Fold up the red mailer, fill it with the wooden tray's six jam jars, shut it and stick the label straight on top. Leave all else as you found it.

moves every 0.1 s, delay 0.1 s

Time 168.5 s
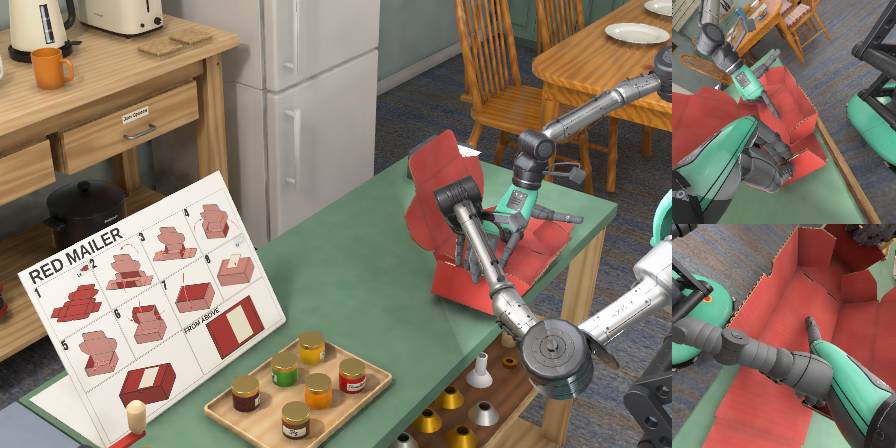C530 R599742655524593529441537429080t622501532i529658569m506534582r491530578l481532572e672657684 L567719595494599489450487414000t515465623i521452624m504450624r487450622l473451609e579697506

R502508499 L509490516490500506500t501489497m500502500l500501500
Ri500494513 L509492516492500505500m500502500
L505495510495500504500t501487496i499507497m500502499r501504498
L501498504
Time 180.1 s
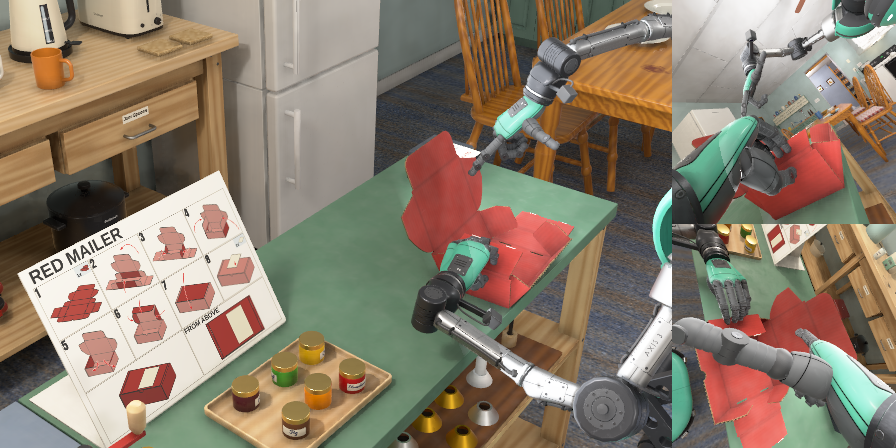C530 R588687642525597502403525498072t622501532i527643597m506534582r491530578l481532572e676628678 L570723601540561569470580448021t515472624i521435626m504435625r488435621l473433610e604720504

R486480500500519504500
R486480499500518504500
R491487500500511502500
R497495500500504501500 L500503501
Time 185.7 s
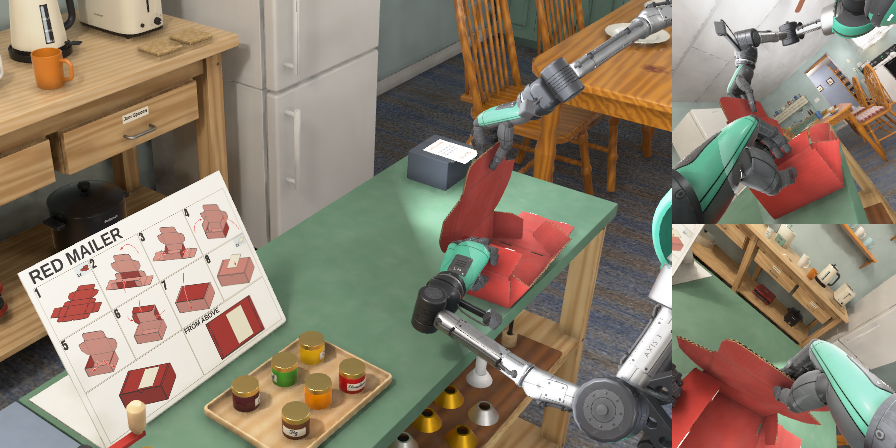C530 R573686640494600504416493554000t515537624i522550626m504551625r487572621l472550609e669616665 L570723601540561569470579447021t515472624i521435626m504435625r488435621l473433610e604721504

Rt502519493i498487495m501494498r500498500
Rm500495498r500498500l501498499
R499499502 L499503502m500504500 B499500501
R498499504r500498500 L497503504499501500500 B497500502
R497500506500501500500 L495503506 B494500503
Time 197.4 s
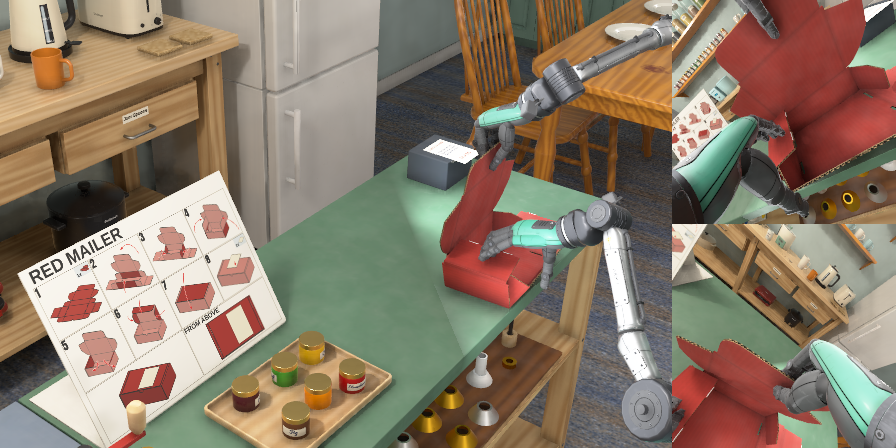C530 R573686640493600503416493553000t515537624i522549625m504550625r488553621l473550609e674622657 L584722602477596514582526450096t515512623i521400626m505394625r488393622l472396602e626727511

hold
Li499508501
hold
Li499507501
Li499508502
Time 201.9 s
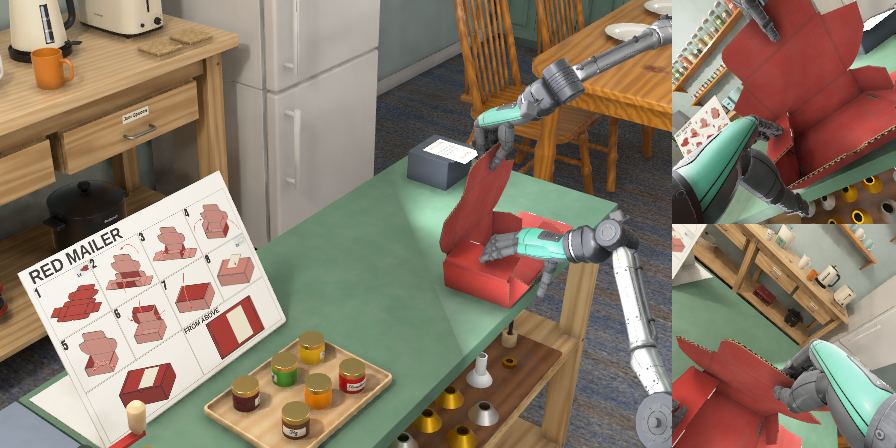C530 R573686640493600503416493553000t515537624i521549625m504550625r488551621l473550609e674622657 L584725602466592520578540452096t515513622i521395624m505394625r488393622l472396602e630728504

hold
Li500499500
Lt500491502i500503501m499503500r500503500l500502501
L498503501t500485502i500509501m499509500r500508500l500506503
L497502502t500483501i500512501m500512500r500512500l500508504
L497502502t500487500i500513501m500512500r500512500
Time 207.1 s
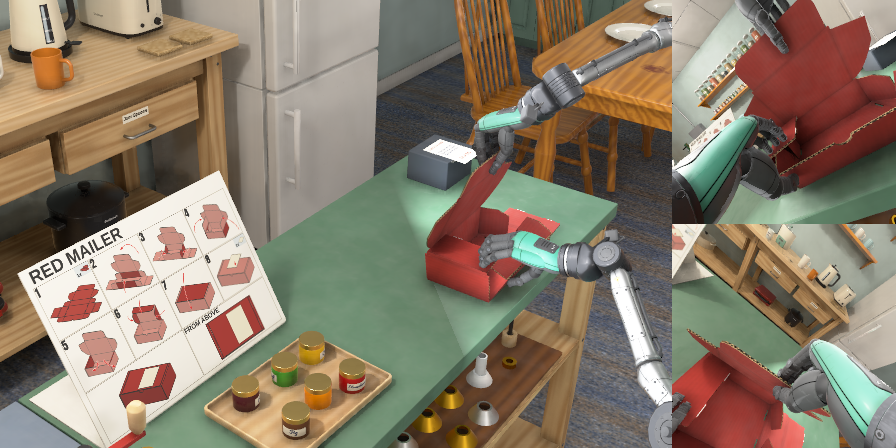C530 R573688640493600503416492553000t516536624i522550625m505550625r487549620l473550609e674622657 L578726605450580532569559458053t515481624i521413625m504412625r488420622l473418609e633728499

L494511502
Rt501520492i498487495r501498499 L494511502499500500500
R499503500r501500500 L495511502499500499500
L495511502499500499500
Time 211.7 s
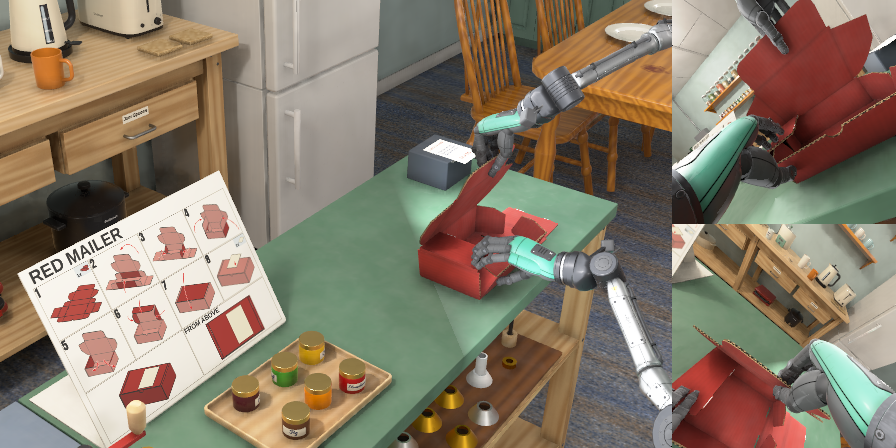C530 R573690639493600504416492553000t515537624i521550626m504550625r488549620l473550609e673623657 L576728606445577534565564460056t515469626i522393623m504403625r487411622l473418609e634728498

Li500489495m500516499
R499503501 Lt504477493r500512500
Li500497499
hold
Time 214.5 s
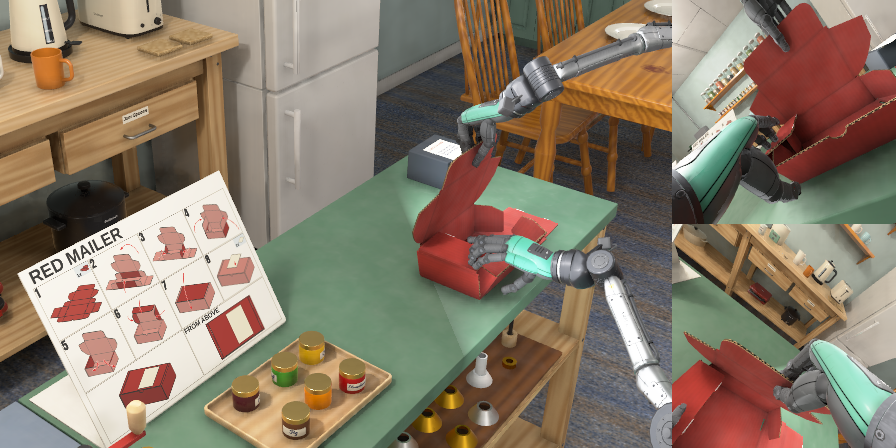C530 R565687646494600503418493557000t515537624i521549625m504550625r488550621l473550609e668626655 L575728606447578533567563460086t513491624i522378617m504403625r487410622l473418609e633728499

L497499500
L498499500
hold
hold
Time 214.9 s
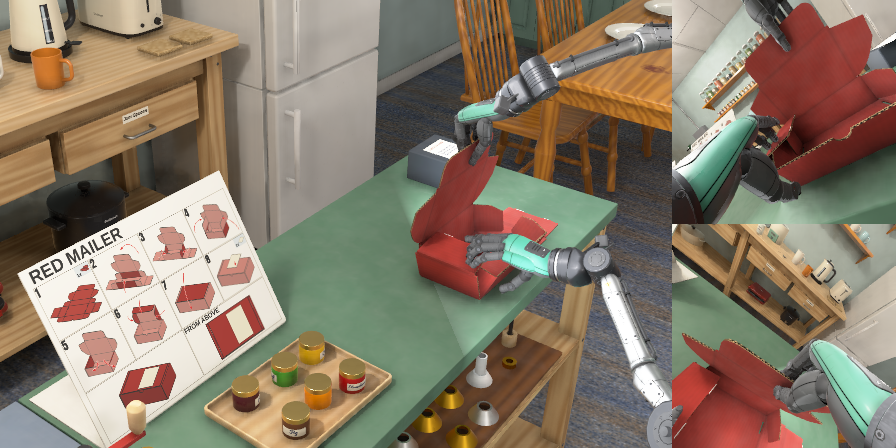C530 R564687646493600503419493558000t515537624i521549625m504550625r488550621l473550609e668627655 L574727607447578533567562460085t513491624i522378617m504403625r487411622l473418609e633728499

hold
hold
hold
L501501500
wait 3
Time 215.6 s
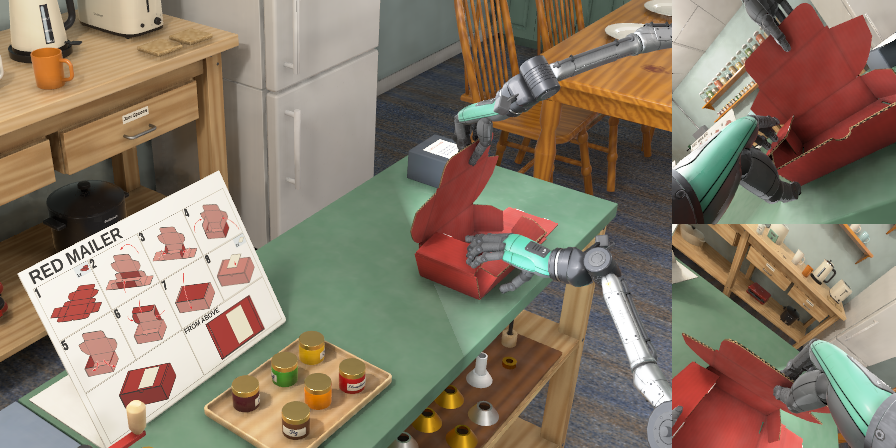C530 R564687646493600503419493558000t515537624i521549625m504550625r488550621l473550609e668627655 L574727606447578533567562460086t513491624i522378617m504403625r487411622l473418609e633728499

Lm500488499r501490499l502502501
Lm500486498
Lm501486498r500491500l502501501
Lm501487496r500495500l501498500
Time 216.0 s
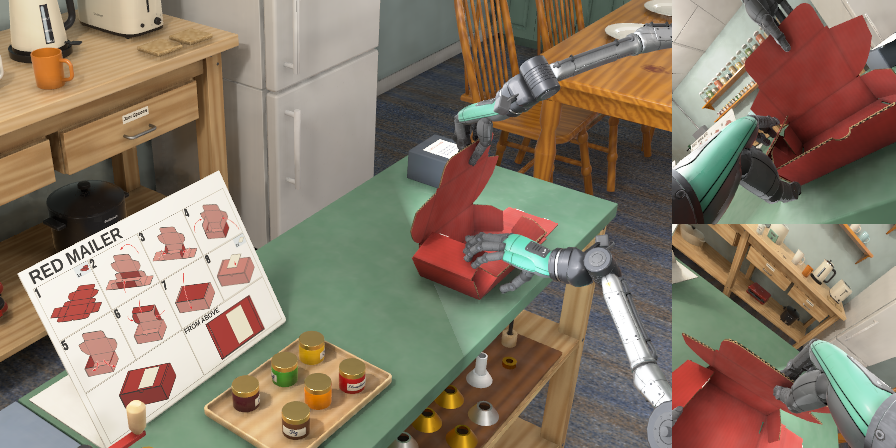C530 R564687646493600503419493558000t515537624i521549625m504550625r488550621l473550609e668627655 L574727606447578533567562460093t513491624i522378617m505387623r488400622l475419610e633728499

Ri499489495r500498499 Lm501491498r500496500l500497500
Lm500498501r500497500l499497500
Lm499505503l499497500
Lm499509503r500499500l499497500
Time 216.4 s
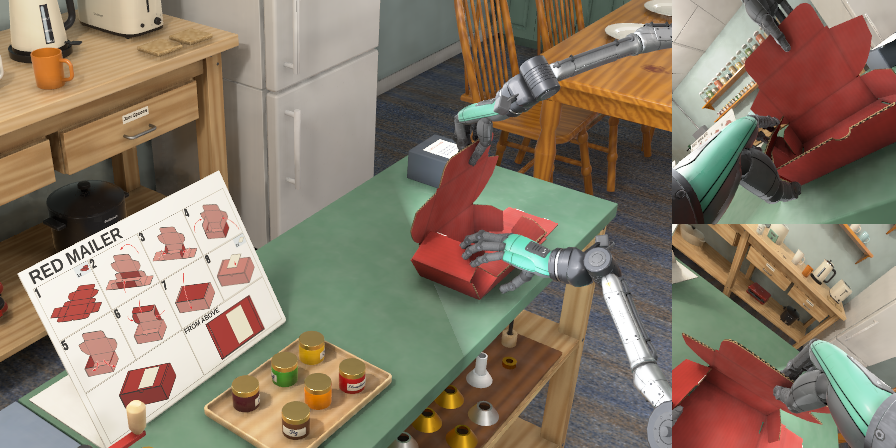C530 R564687646493600503419493558000t515537624i521550625m504550625r488550621l473550609e668627655 L574727606447578533567562460096t513491625i522378617m505382622r488396621l474415610e633728499

Lm499513503l499496499
Lt500501500m500514503l499495499
Lt500502500m500512502l499495499
Lm501506501
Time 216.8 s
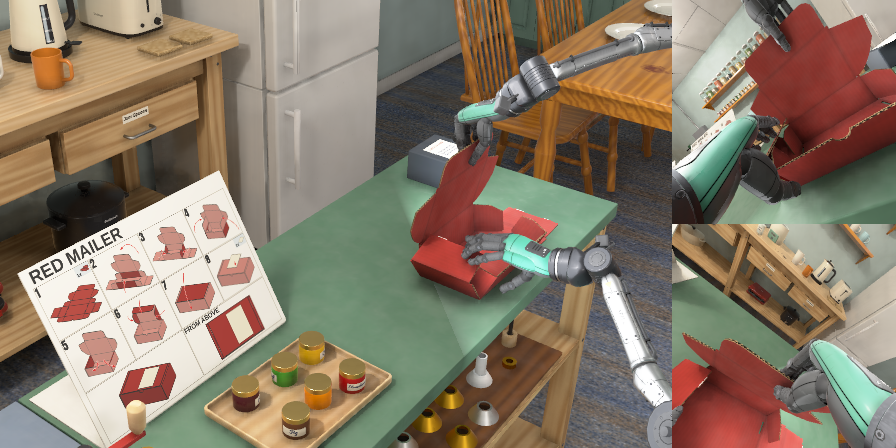C530 R564687646493600503419493557000t515537624i521550625m504551625r488550621l473550609e668627655 L574727606447578533567562460089t513492625i522378617m504397626r488396621l473409609e633728499

Lt500502500m501496499l500498499
Lm502487497
Lt502484500m502486497
Lt503478500m501486496
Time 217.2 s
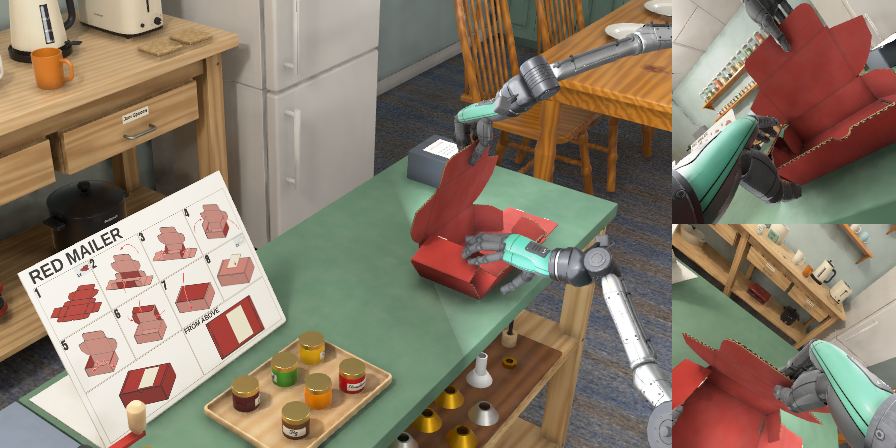C530 R564687646493600503418493557000t515537624i521550626m504551625r488550621l473550609e668627655 L574727606447578533567562460093t513490625i522378617m505386623r488396621l473410609e633728499

Lt503480500m500493498
Lm499503501l499497499
Lt502490499m499508503
Lt504488498m499512503
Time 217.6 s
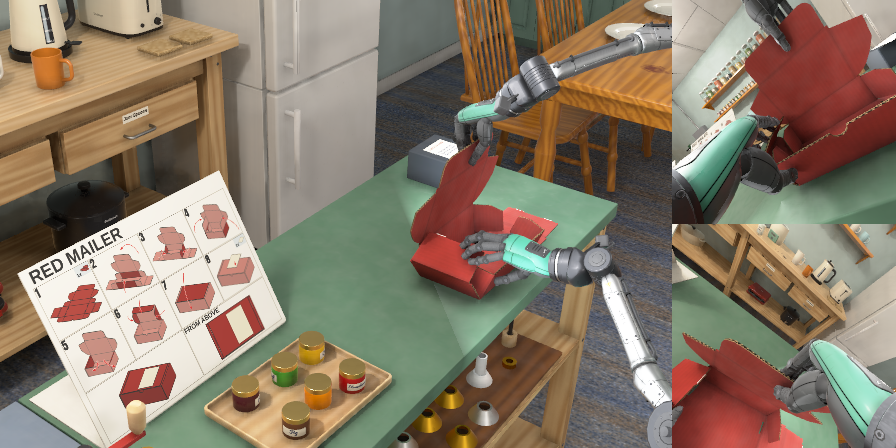C530 R564687646493600503418493557000t515537624i521550626m504551625r488550621l473550609e668627655 L574728606447578533567562460076t516472625i522378617m505384623r488396621l473409608e633728499

Lt505489498m499514503
Lt505493498m499514502
Lt504500499
Lt502506500m500501500
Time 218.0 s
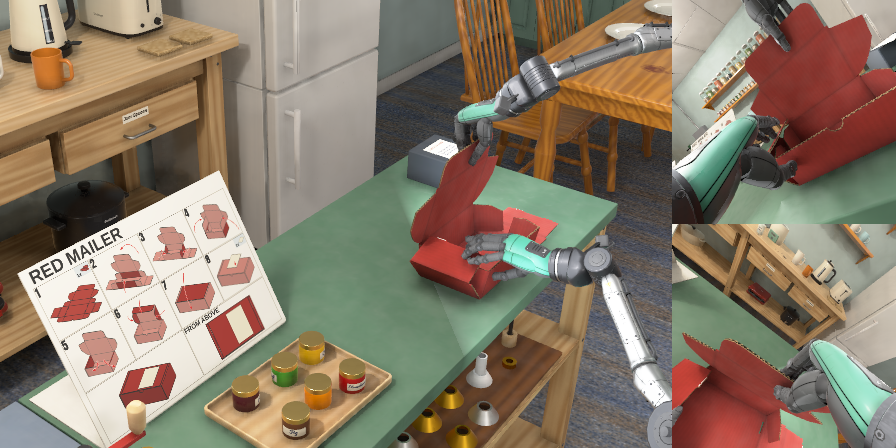C530 R564687646493600503418493557000t515537624i521550626m504551625r488550621l473550609e668627655 L574727606447578533567562460062t521465623i522378617m503398626r488396621l473408608e633728499

Lt500512501m500491499
Lt498515502m501486497
Lt496505502m502486497
Lt496497500m503487495
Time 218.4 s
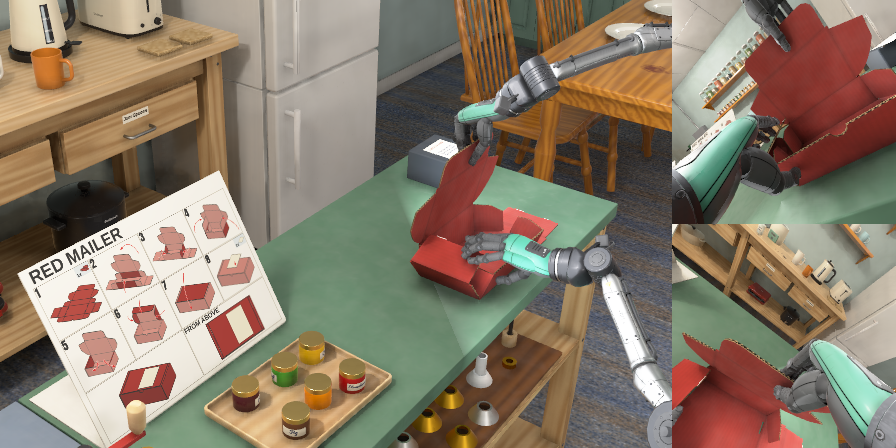C530 R564687646493600503418493557000t515537624i521550626m504551625r488550621l473550609e668627655 L574727606447578533567562460081t519478625i522378617m504385623r488396621l473408608e633728499

Lt496493499m501498499
Rr500497498 Lt498494499m499506502
Lt500492499m499510504
Lt502491499m498513504
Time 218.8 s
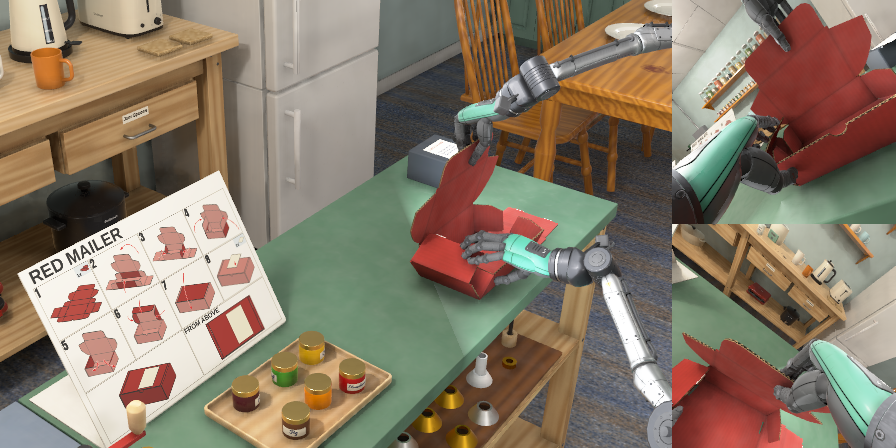C530 R564687646493600503418493557000t515537624i521550625m504551625r488550620l473550609e668627655 L574728606447578533567562460075t516471625i522378617m505385623r488396621l473408608e633728499

Lt503490498m499514503
Lt503493498m499513502
Lt503497499m500507501
Lt502503500m501497499
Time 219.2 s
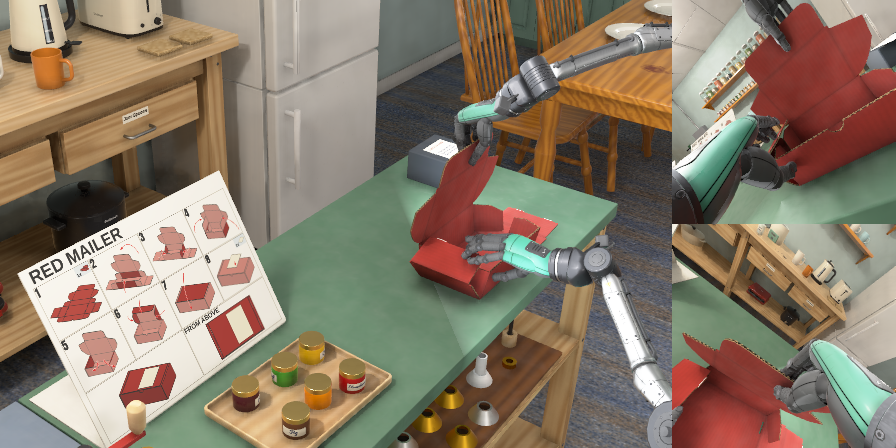C530 R564687646493600503418493557000t515537624i521550625m504551625r487550620l473550609e668627655 L574728606447578533567562460062t519465624i522378617m503398626r488396621l473408608e633728499

Lt501508501m502488497
hold
Lt500503501m501491498
Lm500495499
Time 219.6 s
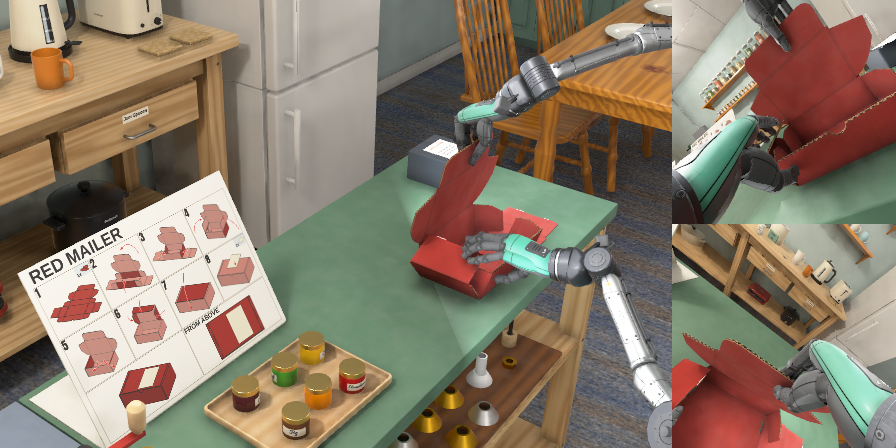C530 R564687646493600503418493557000t515537624i521550625m504551625r487550620l473550609e668627655 L574727606447578533567562460075t520472625i522378617m505385623r488396621l473408608e633728499

Lm499498500
Lt500498500m499503502
Lt500496499m500505501
Lt501481497m500509502
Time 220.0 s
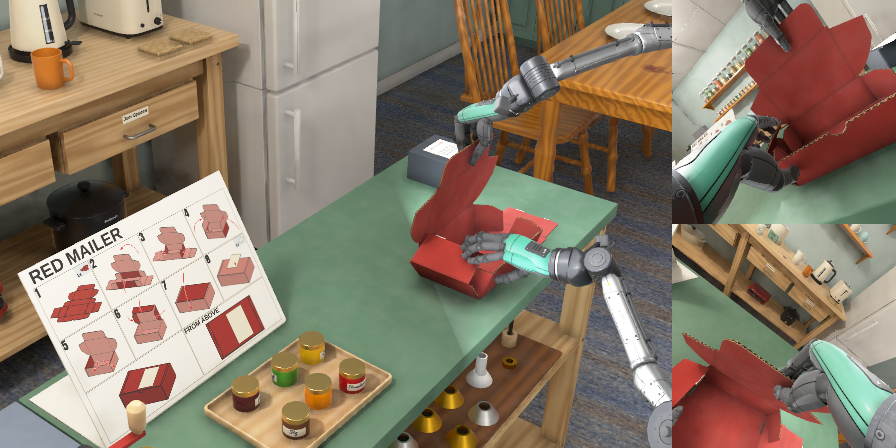C530 R564687646493600503418493557000t515537624i521550625m504551625r487550620l473550609e668627655 L574727606447578533567562460074t519471625i522378617m504386624r488396621l473408608e633728499

Lt501480496m500509501
Lt500480495m500509501
Lt501479493m501506501
Lt501479491m501500500
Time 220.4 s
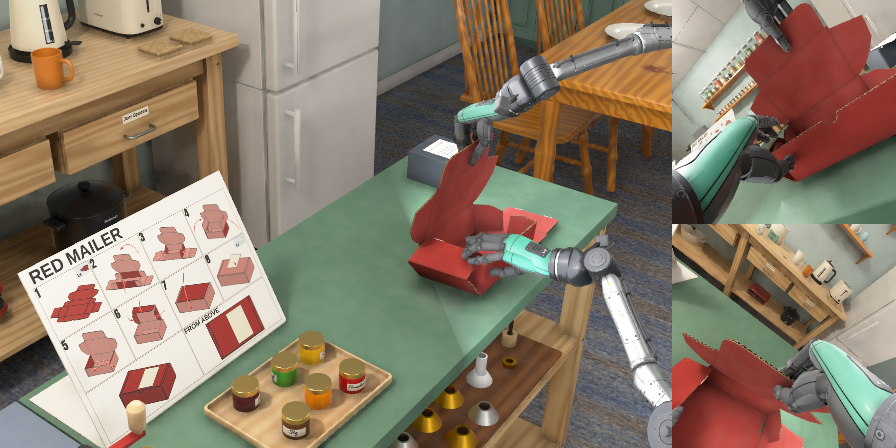C530 R564687646493600503418493557000t515537624i521550626m504551625r487550620l473550609e668627655 L574728606447578533567562459049t520450621i522378617m504394625r488396621l473408608e633728499

Lt501484492m501494500
hold
R499503501
hold
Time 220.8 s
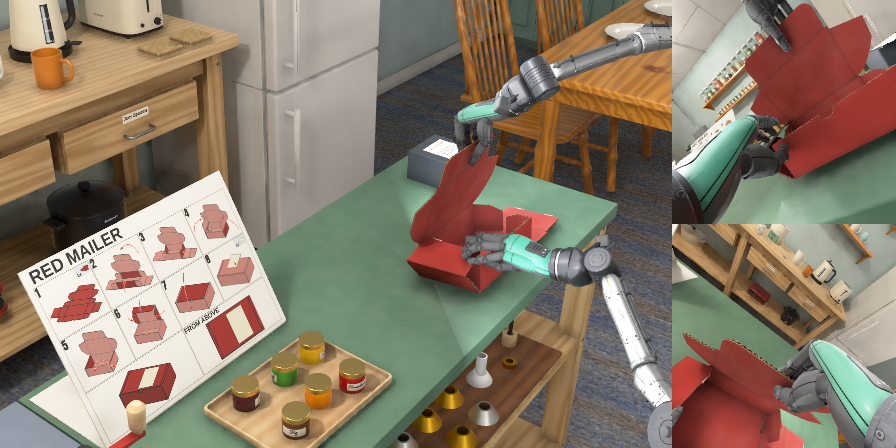C530 R564687646493600503418493557000t515537624i521550626m504551625r487550620l473550609e668627655 L574727606447578533567562460038t521436614i522378617m505388625r488396621l473408608e633728499

hold
hold
L499503501
R500503500 L500505501
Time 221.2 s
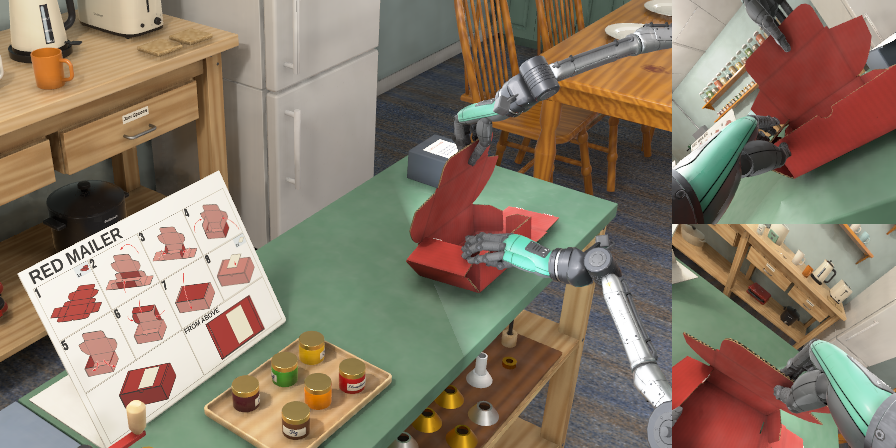C530 R564687646493600503418493557000t515537624i521550626m504551625r487550620l473550609e668627655 L574728606447578533567562460038t521436614i522378617m505388625r488396621l473407608e633728499

R501503499 L500507502
R502503499e501496498 L501507503t511511505m499501499l499500500
R503504498 L501506503m498502499
R505504497 L501504503t509511505m498502499
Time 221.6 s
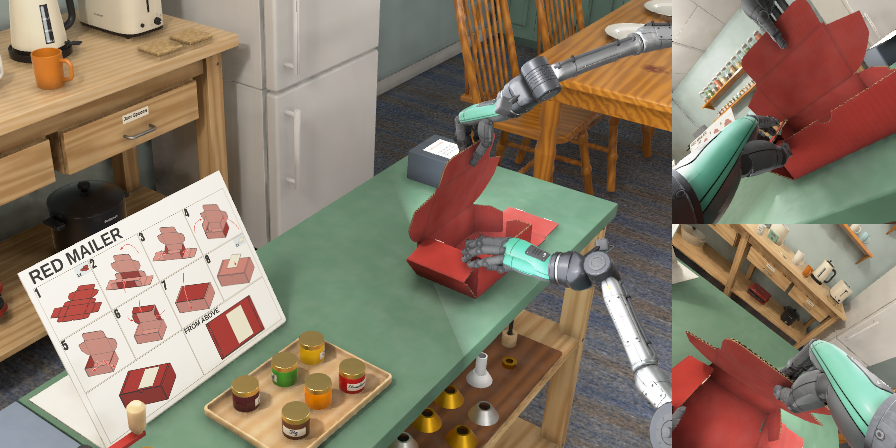C530 R565687645493600503419493557000t515537624i521550626m504551625r488549620l473550609e669625654 L574730607447578533567562460045t528443617i522378617m504388624r488396621l472408608e634728500

R505504497500500499500 L501504502t504510504
R505504497 L501503502t502510504m501502501
R504504498 Lt501510504m503502502l499500500
R503504499 L500501501
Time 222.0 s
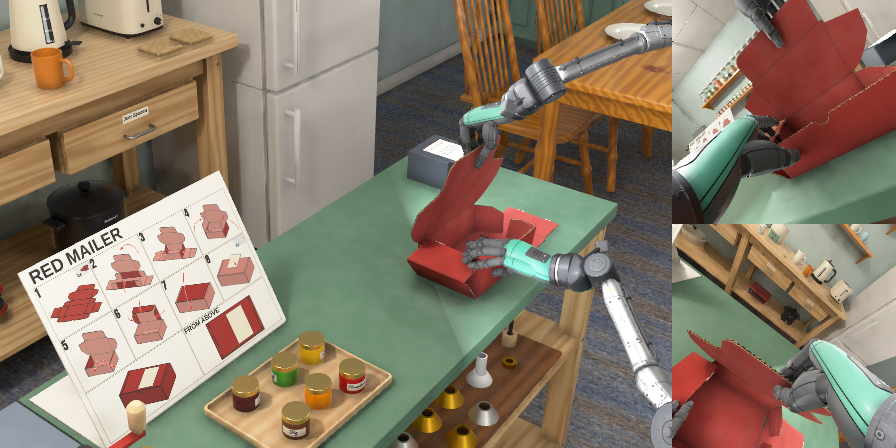C530 R567688644494600503418493557000t515537624i521550626m504551625r488549620l473550609e670625655 L575731608447578533567562460056t532455622i522378617m504389624r488396621l471408608e635729500

Lt495505502m501500500l501500500
Lt501501500m500499500l502500500
Lt502499499l502501501
Lm499499500
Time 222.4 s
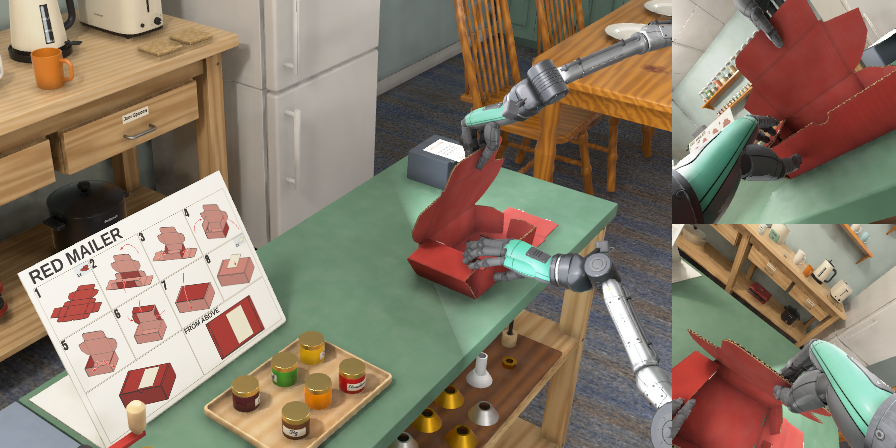C530 R567688643494600503418493557000t515537624i521550626m504551625r488549620l473550609e670624655 L575731608447578533567562460060t532458624i522378617m505388624r487396621l472408608e635729500

R500503501 Lm499500500l500499500
R499500501500500500500 Lm499501500
Lm499503500
Lm500504500r500500501
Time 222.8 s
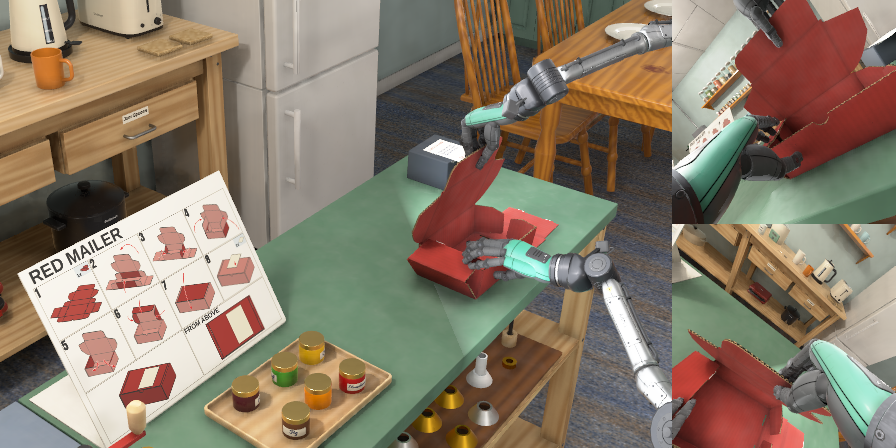C530 R567688643493600503418493557000t515537624i521550626m504551625r488549620l473550609e670624655 L575731608447578533567562460059t533457623i522378617m503388624r487396621l472407608e635729500

R500501500 Lm501504500
Lm502504501
Lr500501500
R501502501 L501501499m502502502r500502500
Lr500502499
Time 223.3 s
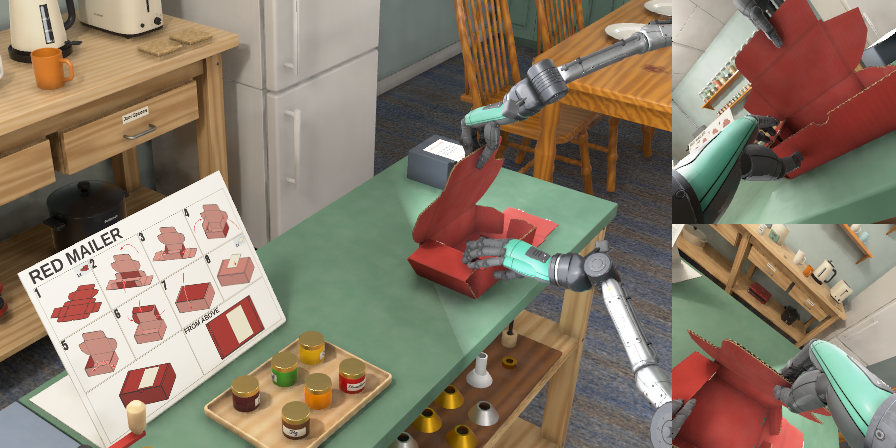C530 R567688643493600503418493557000t515537624i521550626m504551625r488549620l473550609e670624655 L575731608447578533567562460059t533457623i522378617m505388624r487396622l472407608e635729500

R501502501501501500500 Lm501501502
Lm499502502
Lm498503501r501500500
Lm497503500r501499500
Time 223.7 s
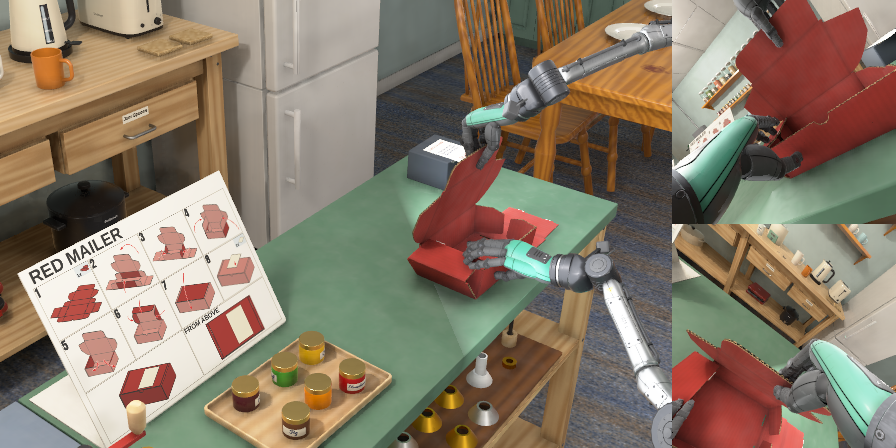C530 R568688643493600504419492558000t515537624i521550626m504551625r488549620l473550609e670624655 L575731608447578533567562460059t533457623i522378617m505388625r488397621l472407608e635729500

Lm497501498
Lm498499498r500499501
Lm499500498r499500501
L500501500m502502499
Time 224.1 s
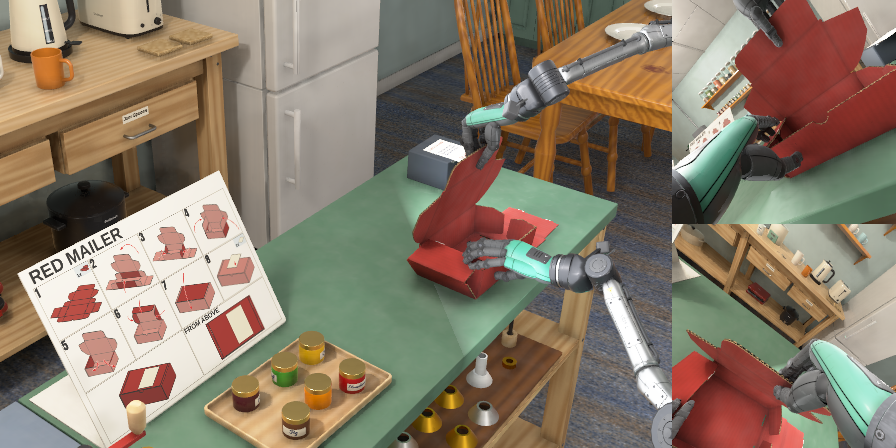C530 R568688643493600504419492558000t515537624i521550626m504551625r488549620l473550609e670624655 L575731608447578533567562460059t533457623i522378617m502387623r488395622l472407608e635729500

Lm503503501r498502501
L500502501m503502502r499503501
Lm503504504r499504501
L500503501m503505504r501505500
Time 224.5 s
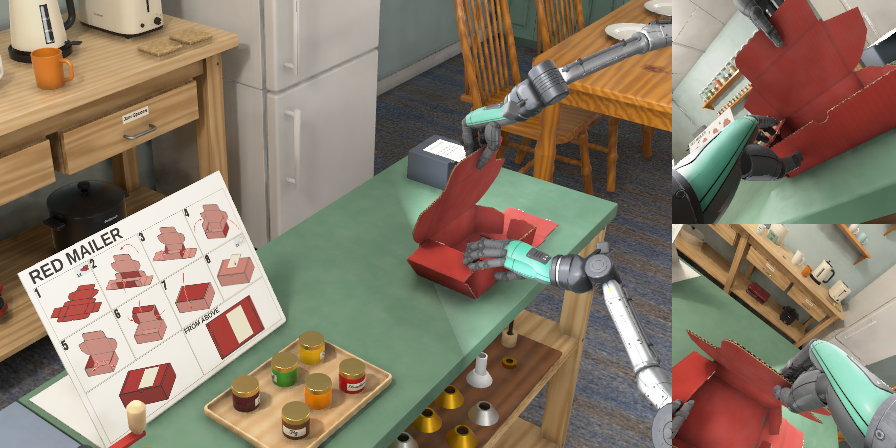C530 R568688643493600504419492558000t515537624i521550626m504551625r488549620l473550609e670624655 L575732608447578533567562460059t533457623i522378617m505388624r487395622l472407608e635729500

Lr501504500
Lm501506502r502503499
Lm498505501r502501500
Lm496503499r502500500
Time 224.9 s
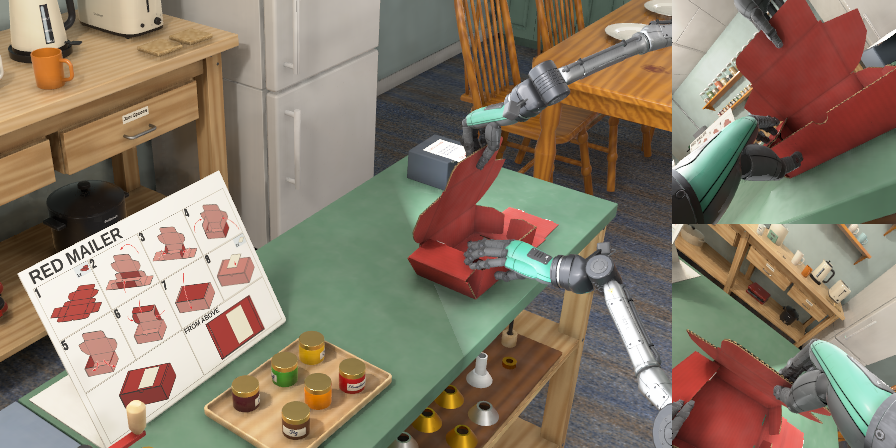C530 R568688643493600504419492558000t515537624i521550626m504551625r488549620l473550609e670624655 L575731608446578533566563460058t533457623i522378617m506389626r488397621l472407608e635729500

Lm494500498r501498501
Lm494500498r499499501
Lr498500501
Lm500503500r498502501
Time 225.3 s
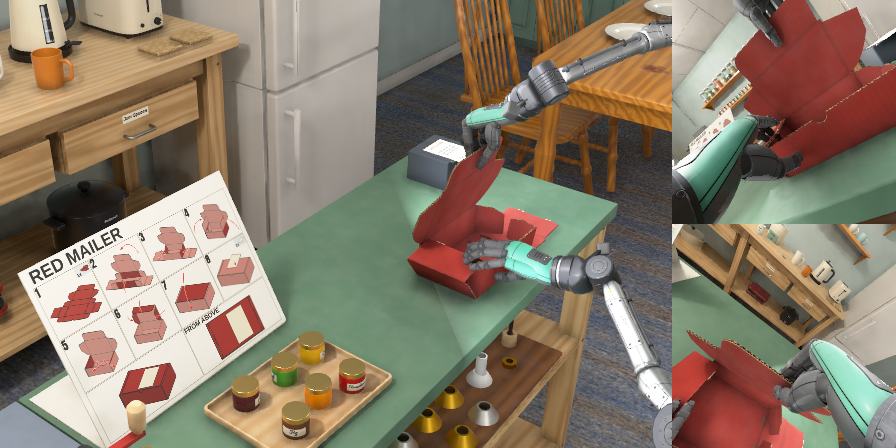C530 R568688643493600504419492558000t515537624i521550626m504551625r488549620l473550609e670624655 L575732608447578533567563460059t533457623i522378617m500387623r487394621l472407608e635729500

Lm505505502r499504502
Lm504506503r500505501
L498500500499500497500m502502501r500502500
L498499501497501494500m497499499r500499499
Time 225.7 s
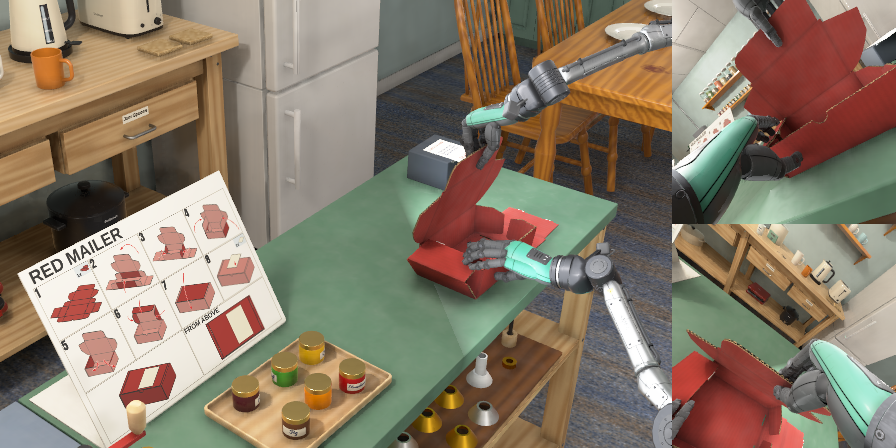C530 R568688643493600504419492558000t515537624i521550626m504551625r488549620l473550609e670624655 L575731608447579533567562460059t533457623i522378617m503388624r487395622l472407608e635729500

L497498501496502492500t500501500m497499499r500498500l500499500
L496498500496503491500t500502500l500498499
L496498500497504491500t500503500l500497499
L496498500497505492500t500505500l500496498
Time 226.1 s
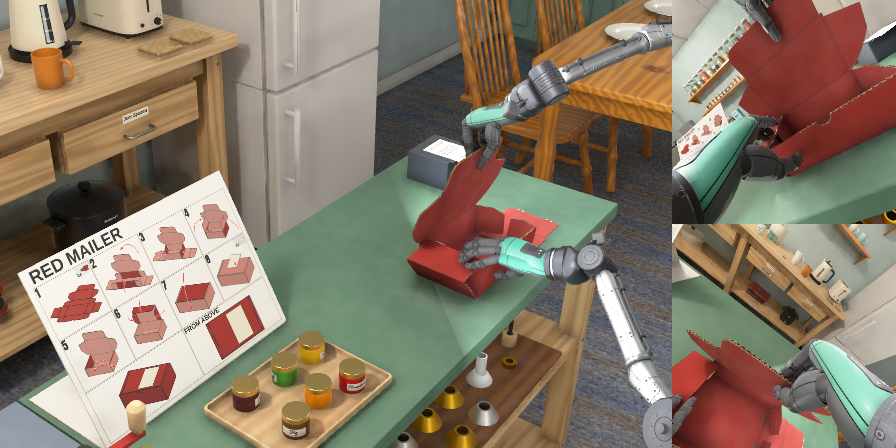C530 R568688643493600504419492558000t515537624i521550626m504551625r488549620l473550609e670624655 L574730607458585531572552454062t533459623i522378617m500386622r487392621l473407608e630727501

L495499500496506492500t492516502i499507504m502505502l500494497
L495499499496506491500t488522502i499511506m504507503r501502500
L495500499496507491500t487524502i499512506m504509504l499497499
L494502499495507491500t490522500i499508504m504511504l499498499
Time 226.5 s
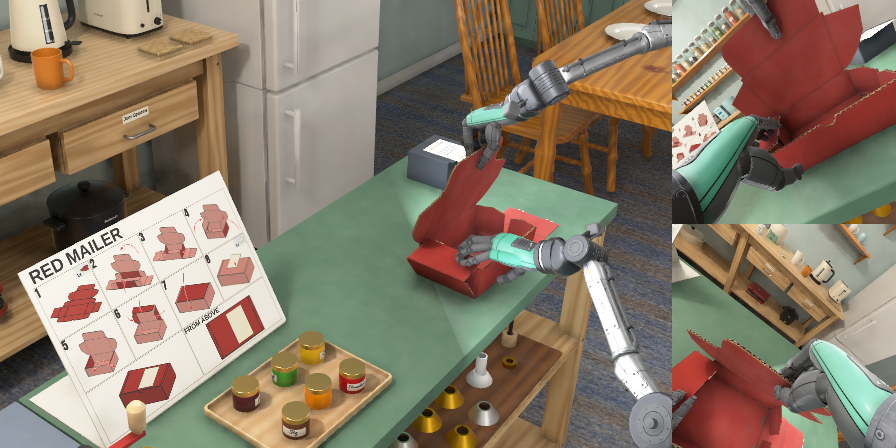C530 R568688643493600504419492558000t515537624i521550626m504551625r488549620l473550609e670624655 L573729607469590531572543446077t522480625i522388622m502388623r488393621l473404607e624724500

L493503499495508491500t494517499i499507502m503511503l499500500
L493503499495509490500t496510499i499506502m502511503l500502501
L492504499494510490500i500505502m500511503l500503501
L492505499493510490500i500504502m500510503r500499500l500503501
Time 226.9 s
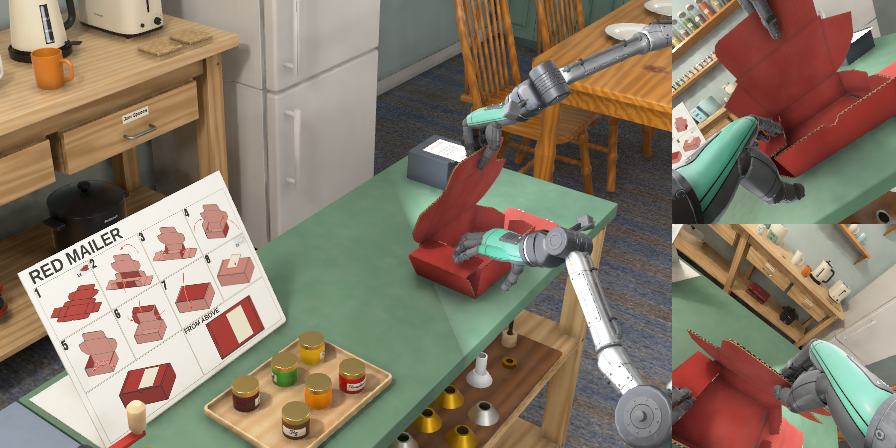C530 R568688643493600504419492558000t515537624i521550626m504551625r488549620l473550609e670624655 L572726606482594529568533435088t516496624i521394624m506392625r488394621l472405607e617720499

L492507499492511490500t499501500m499510503l500502501
L492508500492512489500i500501500l500502501
L494509500493509491500i500499500l500501501
Li500497499m499506503r500501500
